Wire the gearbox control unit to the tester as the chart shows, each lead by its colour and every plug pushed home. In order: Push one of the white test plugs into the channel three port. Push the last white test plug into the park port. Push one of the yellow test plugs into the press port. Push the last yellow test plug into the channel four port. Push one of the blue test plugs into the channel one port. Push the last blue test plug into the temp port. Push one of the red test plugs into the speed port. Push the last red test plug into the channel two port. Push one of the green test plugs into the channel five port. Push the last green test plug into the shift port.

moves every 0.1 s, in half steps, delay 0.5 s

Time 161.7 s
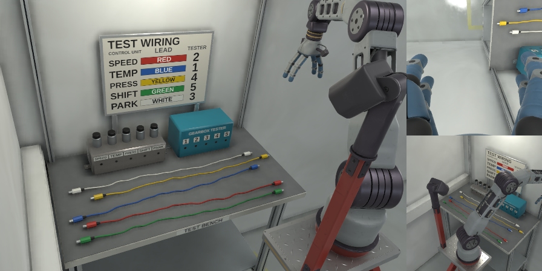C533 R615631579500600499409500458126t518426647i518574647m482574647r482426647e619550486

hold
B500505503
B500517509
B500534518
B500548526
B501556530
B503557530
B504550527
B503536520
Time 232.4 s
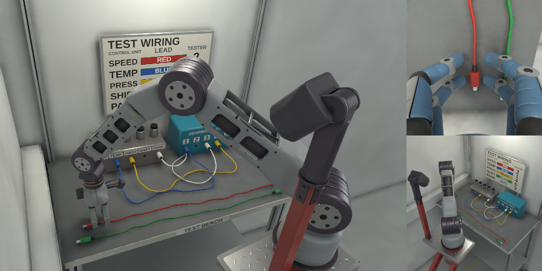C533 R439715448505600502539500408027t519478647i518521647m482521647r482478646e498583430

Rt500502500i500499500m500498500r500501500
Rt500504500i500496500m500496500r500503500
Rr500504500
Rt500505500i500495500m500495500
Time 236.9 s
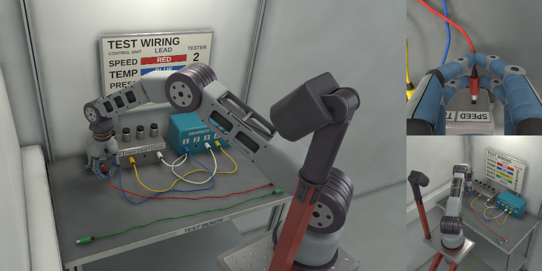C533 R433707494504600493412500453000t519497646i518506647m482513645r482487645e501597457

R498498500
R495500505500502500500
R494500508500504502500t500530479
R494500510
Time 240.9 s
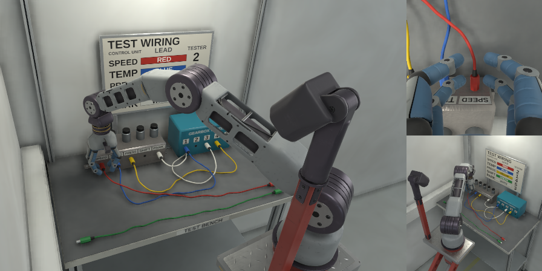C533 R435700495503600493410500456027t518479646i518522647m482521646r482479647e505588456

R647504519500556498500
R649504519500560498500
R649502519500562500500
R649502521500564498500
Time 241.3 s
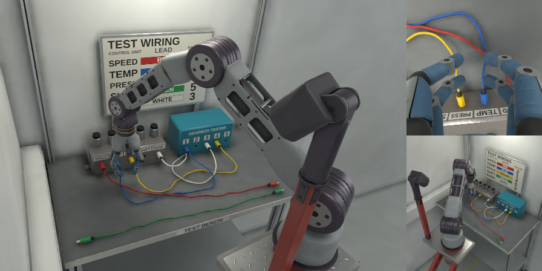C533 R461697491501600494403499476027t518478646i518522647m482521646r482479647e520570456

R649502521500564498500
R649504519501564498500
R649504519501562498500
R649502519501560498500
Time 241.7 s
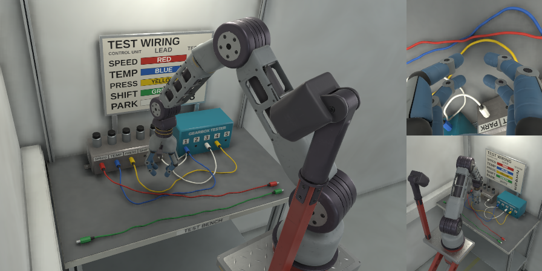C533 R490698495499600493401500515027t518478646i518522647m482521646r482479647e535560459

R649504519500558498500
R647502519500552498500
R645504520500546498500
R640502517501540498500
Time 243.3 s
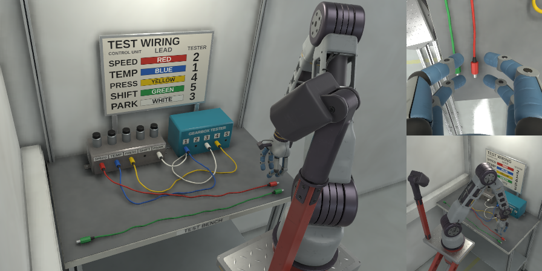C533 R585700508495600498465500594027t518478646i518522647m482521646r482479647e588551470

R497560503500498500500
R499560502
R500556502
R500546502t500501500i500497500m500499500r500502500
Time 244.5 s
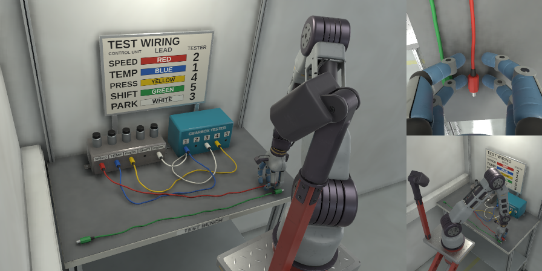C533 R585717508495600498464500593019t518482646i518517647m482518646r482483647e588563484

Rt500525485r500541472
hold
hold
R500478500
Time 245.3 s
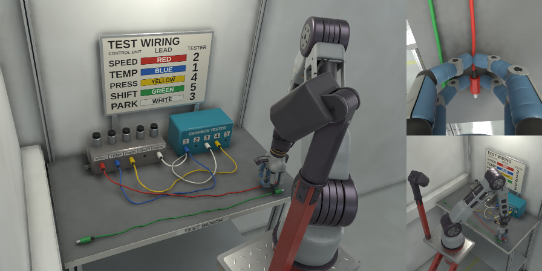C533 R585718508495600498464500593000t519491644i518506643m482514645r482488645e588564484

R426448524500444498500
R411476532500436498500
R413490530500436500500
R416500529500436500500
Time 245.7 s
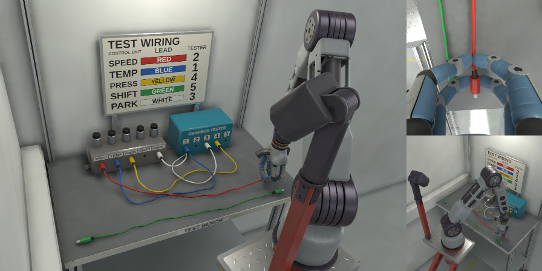C533 R584705509495600498457500590000t519491644i518506643m482514645r482488645e587554474

R420500528500436500500
R422500527500434500500
R422500525500434500500
R420502526500436502500
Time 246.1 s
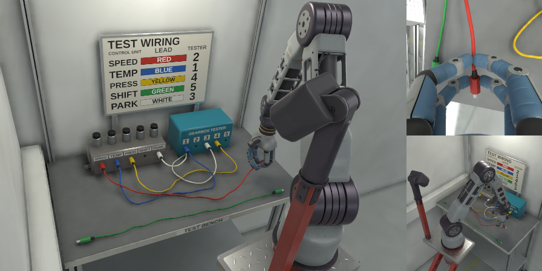C533 R568698514498600497424501565000t519491644i518505643m482514645r482488645e577552471

R418500528500436502500
R413500530502436500500
R407502533502438500500
R410512535500446500500
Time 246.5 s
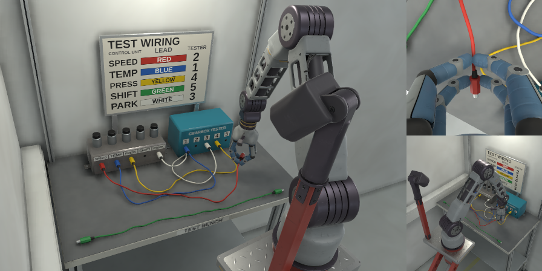C533 R553698519500600496403501525000t519491644i518505643m482514645r482488645e567555473

R419524538500458502500
R441534535500474502500
R461540532500486502500
R476536527
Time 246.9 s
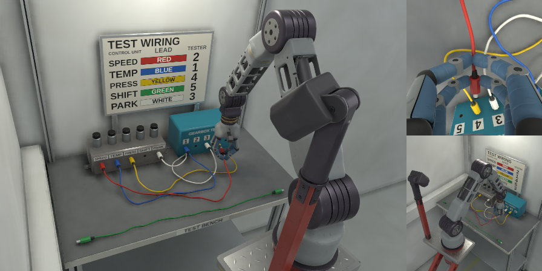C533 R535698525502600497402501481000t519492644i518505643m482514645r482488645e557560475

R482528521
R492514510
R497506505
Rm500458472r500541472
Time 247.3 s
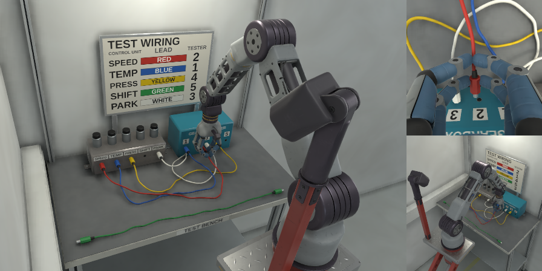C533 R522704533502600497408500460000t519492643i518505643m482514645r482488645e549569480

hold
hold
hold
R501500504502500500500i500466475
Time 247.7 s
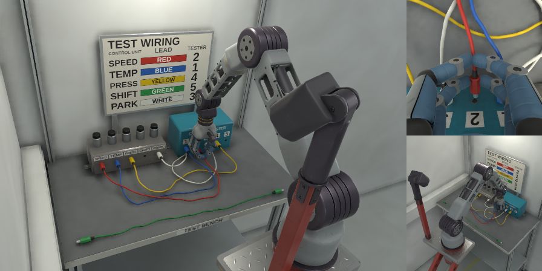C533 R520708535501600497409500459000t519492643i518504643m482514645r482488645e547573483

R500500510502498500500
R499498513
R497500513
R495500512
R495500512
R494498510
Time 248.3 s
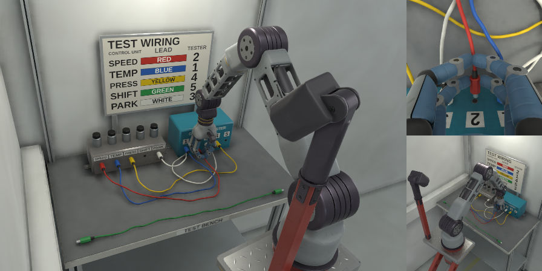C533 R520708536502600498409500459000t519493643i518504643m482514645r482488645e547573483

R495498512t500527483r500542471
R493498514
R493498514
R492498516
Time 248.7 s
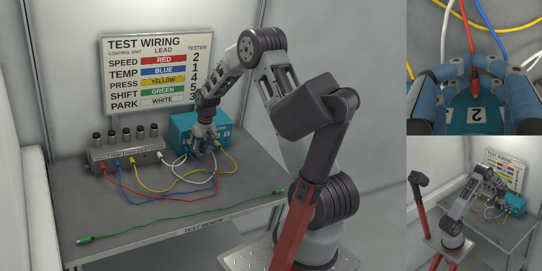C533 R520708538502600498409501459000t519490644i518504643m482514645r482488645e547574484

R492496516
R492496516
R495498512
R496498509
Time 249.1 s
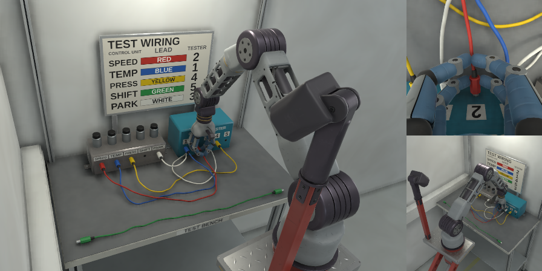C533 R519708540502600497409501459000t518490645i518503643m482513645r482488645e547576485

R497500505
R500500500
R501500498
R501500496
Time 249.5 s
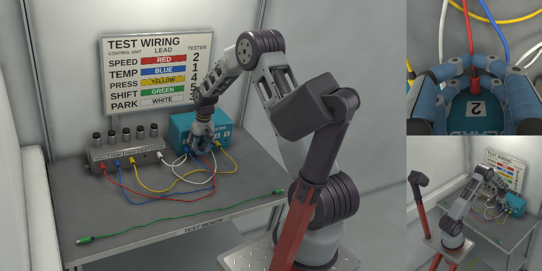C533 R518708541502600497409501459000t518490645i518503643m482513645r482488645e547576485

hold
hold
R502500500i500467476r500542472
R500500500t500519489i500477485m500468481r500532481
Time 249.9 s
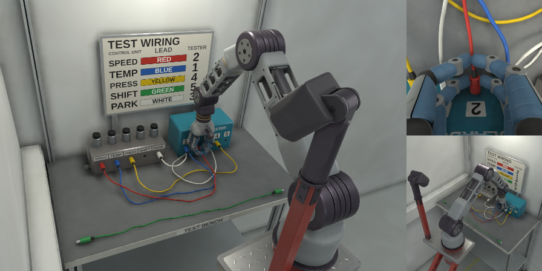C533 R518708541502600498409501459000t518490645i518503643m482513645r482488645e547576485

Rt500503498i500498498m500488495r500511495
R500500500t500491502i500514504m500504501r500495501
Rt500489502i500517504m500507501r500492501
Rt500489502i500518504m500507501r500492501
Rt500496501i500510502
Ri500502500m500501500r500499500
Rr500501500
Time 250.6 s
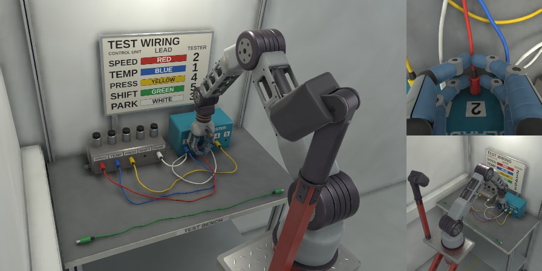C533 R518708540502600498409501459000t519490645i518505643m482514645r482487645e547576485

R503488495t500499500i500500499m500501500r500499500
R508464484i500501500r500499500
R522448464500506500500
R541448440500514500500
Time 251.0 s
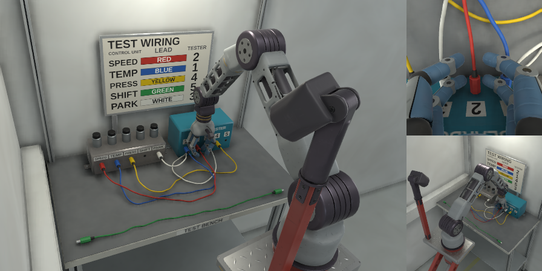C533 R518708541502600498409501459026t519480647i518522647m482521646r482479646e547576485

R565464428500532500500
R586482430498550500500
R594498440498564500500
R593504450496570501500
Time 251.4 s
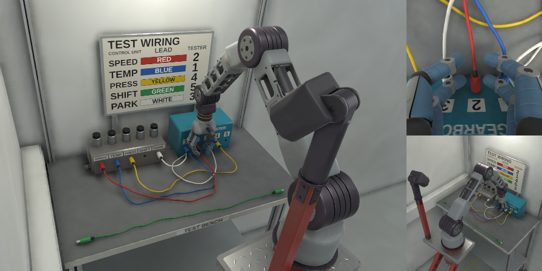C533 R520702537501600498408501460027t519479647i518521646m482521646r482479646e549570481

R587504458498570500500
R582504463498570500500
R577504462498570500500
R577504462498570500500
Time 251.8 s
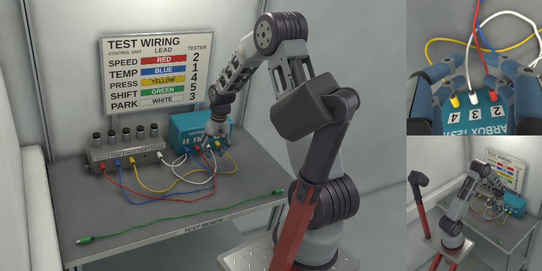C533 R536698524500600498401500490027t519479647i518522646m482522646r482478646e558559473

R581504460498568500500
R585504459498568500500
R587504458498566500500
R590506457498562500500
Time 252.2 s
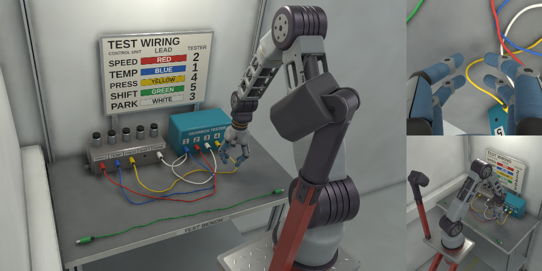C533 R552698516498600497408499538027t519479647i518522646m482522646r482478646e567554471

R587504458500552500500
R577504462500538500500
R562504468500522498500
R550504475
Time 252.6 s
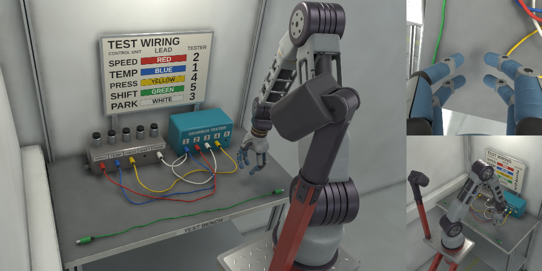C533 R567699508496600497431499573027t519479647i518522646m482522646r482478646e575551470

R533502484
hold
R504500499
hold
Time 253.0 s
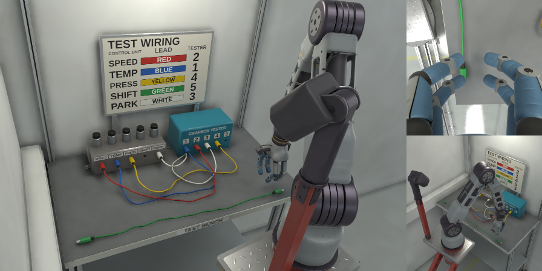C533 R585700500495600498460499592027t519479647i518522646m482522646r482478646e587549467

hold
R500520498
R499540496
R497558497
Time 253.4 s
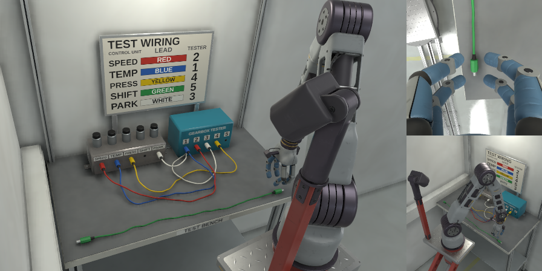C533 R589700498495600498460500592027t519479647i518522646m482522646r482478646e590549466

R498560499
R500556500
R502544500t500502500i500499500m500499500r500501500
R500532500t500505500i500495500m500495500r500504500
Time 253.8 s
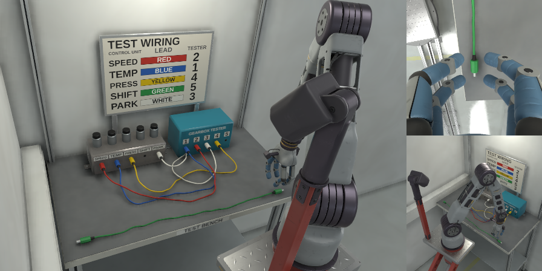C533 R589704497495600498460500592027t519479647i518522646m482522646r482478646e590551470

R500522500
R500510500i500495500m500495500r500504500
Rt500504499i500495499m500495499r500505499
R500502500t500510496i500488495m500487495r500513495
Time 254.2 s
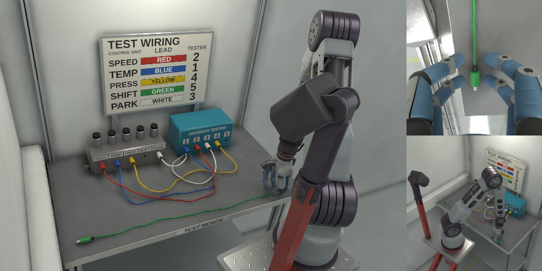C533 R589715497495600498460500592027t519479647i518522646m482522646r482478646e590559480

Rt500515493i500480491m500479491r500521491
Rt500522489i500470483m500469483r500531483
Rt500525485i500465476m500459473r500541473
hold
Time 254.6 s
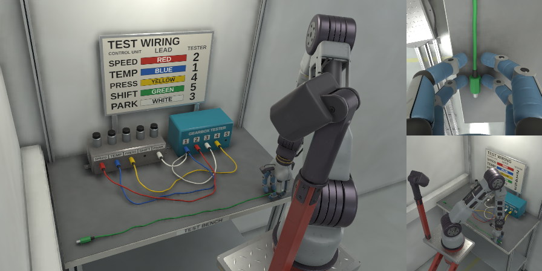C533 R589717497496600498460500592016t519484647i518516646m482517646r482482646e590561482

Rt500524485r500541473
hold
hold
Rm500460473
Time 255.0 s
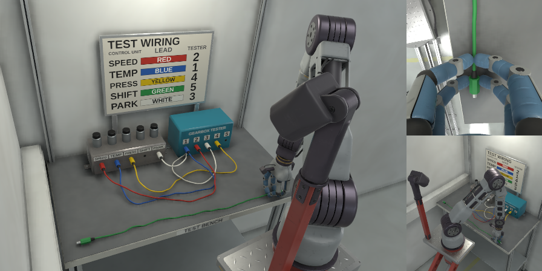C533 R589718497496600498460500592000t519493643i518507643m482513645r482486645e591562482

hold
R500484500
R500458500
R495428505500488500500
R489408515500470500500
R476418535500452500500
R461446559500440500500
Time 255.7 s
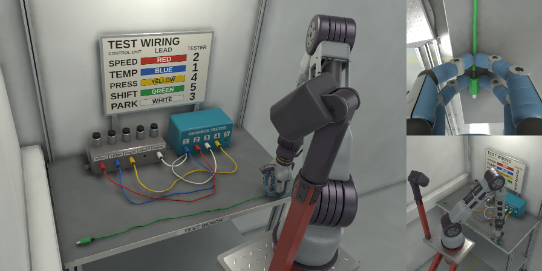C533 R589717497495600498460500592000t519493643i518507643m482512645r482487645e590561481

R448476575498432500500
R448490575500430500500
R451500570500430500500
R453502567502430500500
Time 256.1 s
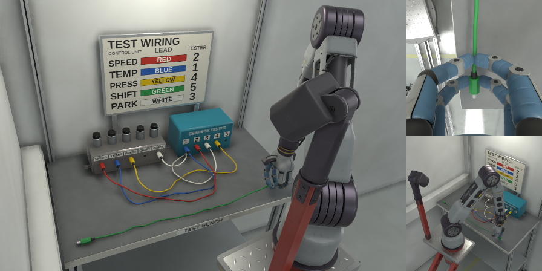C533 R587703499496600498449499586000t519493643i518507643m482512645r482487645e588550468

R452500565502430500500
R452498565502430500500
R451500570502430500500
R448500575502432500500
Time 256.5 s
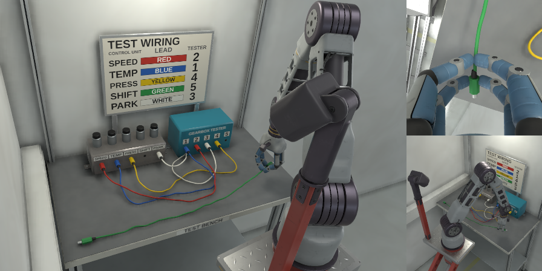C533 R578698513497600496415500553000t519493643i518507643m482512645r482487645e582552471

R445508579502436500500
R446516581500440500500
R452530574500456502500
R465538558500474502500
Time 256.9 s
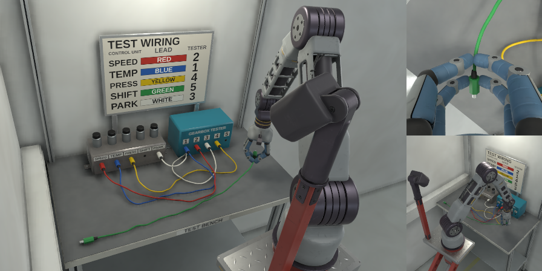C533 R568698526500600496400500507000t519493643i518507643m482512645r482487645e575557477

R477542541
R484534529502496500500
R490522517
hold
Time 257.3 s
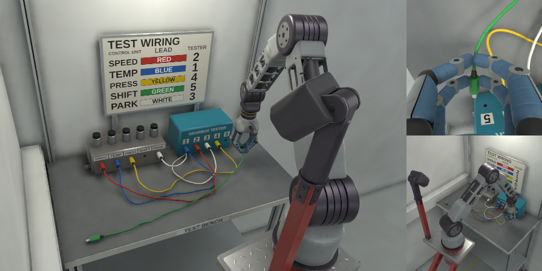C533 R557700542502600496407500464000t519493643i518506643m482512645r482487645e569567485

hold
hold
hold
R500500502
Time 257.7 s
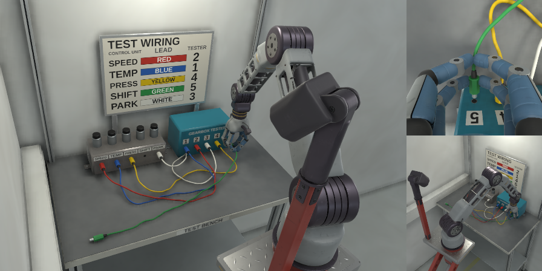C533 R553707550501600496410500457000t519493643i518506643m482512645r482487645e566574491

R499498506
R499498511
R499498513
R497500513
R497502511
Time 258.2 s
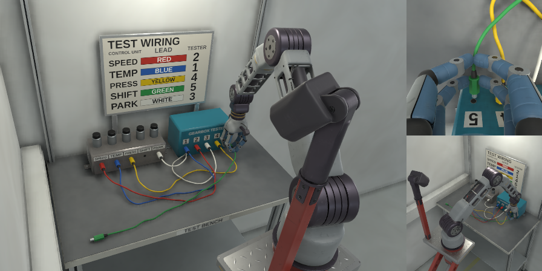C533 R552708550501600497410500457000t519493643i518507643m482512645r482487645e566575491

R494502510
R495500512
R493498512t500524485
R493498514
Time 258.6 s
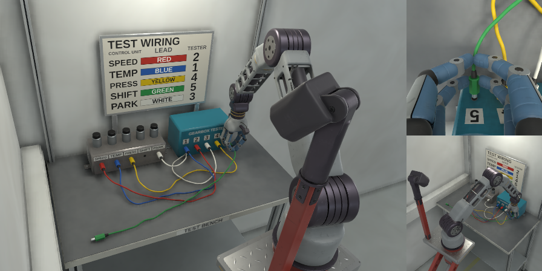C533 R552708552501600497410500457000t519493643i518507643m482512645r482487645e566576492

R493498514
R494498516
R494498516
R495498512
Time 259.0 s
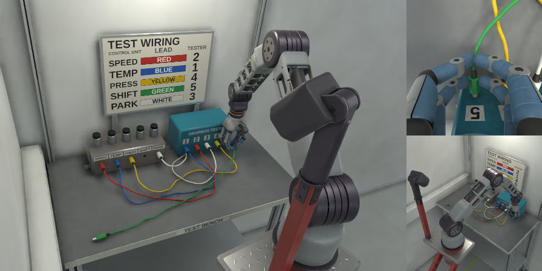C533 R551708554501600496410500457000t519493643i518507643m482512645r482487645e566577493

hold
R496498509
R499498504
R500498500
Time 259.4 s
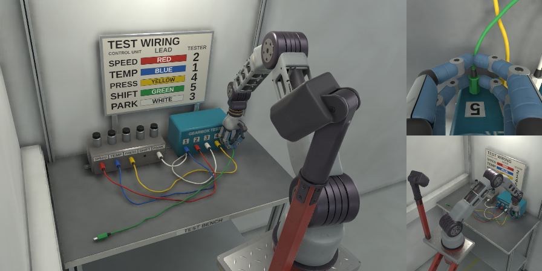C533 R551708556502600496410500457000t519493643i518507643m482512645r482487645e565578494

R501498498
R501500496
hold
hold
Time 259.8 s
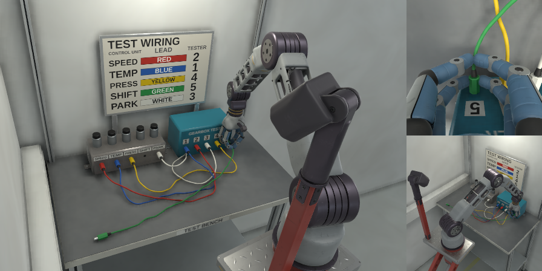C533 R551708556502600496410500457000t519493643i518507643m482512645r482487645e565578493

R501500498
R500500500t500516491i500476485m500469482r500532482
Rt500500499i500496498m500489496r500512495
Rt500489503i500511503m500505501r500496501
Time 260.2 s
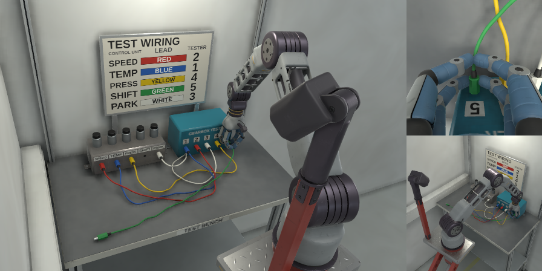C533 R551708556501600497410500457000t519493643i518507643m482512645r482487645e565578493

R500500500t500487504i500514504m500508502r500493502
Rt499487504i500515504m500508502
Rt499495501i500508502r500495501
Ri500502500m500502500r500499500
Rm500499500
R502486493t500499500i500501500m500501500r500499500
R508460482i500501500m500501500
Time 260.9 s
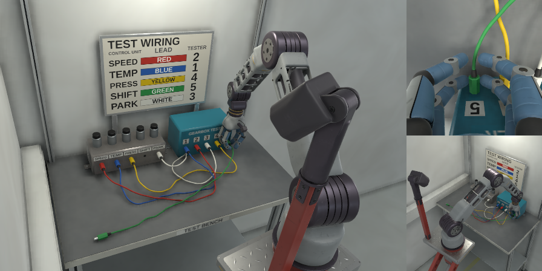C533 R551708556501600497410500457022t519481647i518518646m482519646r482481647e565578493

R506446455500498500500
R493452421500494500500
R466468395500486500500
R435484386500478500500
R411498390498470500500
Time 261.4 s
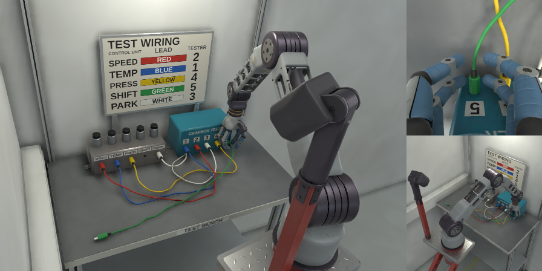C533 R551706555501600497410500457026t518479647i518521647m482521647r482479647e566575491

R398504395498464499500
R395502398498460500500
R393502399500456500500
R393502399500452500500
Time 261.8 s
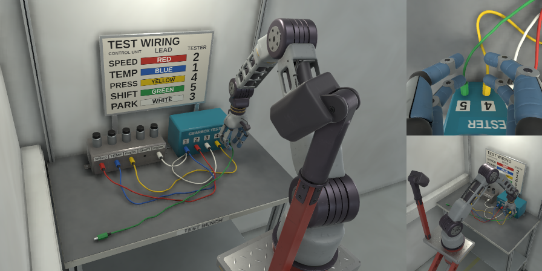C533 R549698542501600498412500453027t518479647i518522647m482521647r482479647e565565482

R391504399498448500500
R393502399498448500500
R395502398498446500500
R393502399500446500500
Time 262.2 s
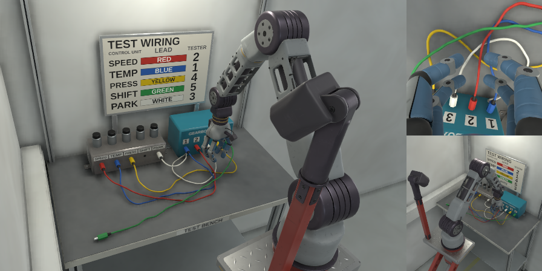C533 R527698518502600498428500431027t518479647i518522647m482522647r482479647e551558469

R393504401500446500500
R393502399500448500500
R393502399498450500500
R393502399498452500500
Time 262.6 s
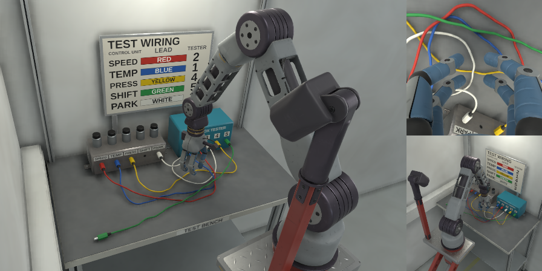C533 R506698497504600499457501410027t518479647i518522647m482522647r482479647e538557458

R393504401498454500500
R395502400500458500500
R395502400500462500500
R400502405500468500500
